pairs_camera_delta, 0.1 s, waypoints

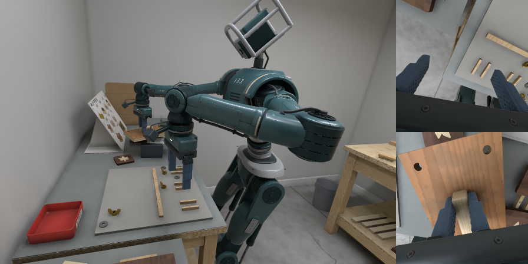R -285 -13 1091, -7 94 33, -66 -29 69, 20. L -53 118 584, -5 95 32, -46 -31 83, 92. Base. Camera 498, 7 -94 -32

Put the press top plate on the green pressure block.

R: position x=+0 y=-1 z=-1 rotation rx=+0.1 ry=+0.0 rz=-0.1 grip=-10 | L: position x=+0 y=+0 z=+0 rotation rx=+0.5 ry=-0.1 rz=+0.1 | base forward=-2 left=-26 turn_left=-2.9
